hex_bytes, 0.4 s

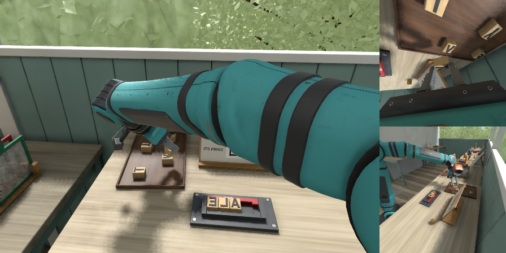R -58 393 605, 49 78 39, -61 -1 79, 33. Camera 475, 0 48 88, 100 0 0

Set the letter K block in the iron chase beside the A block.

7082738C5AAA80AB27FFF
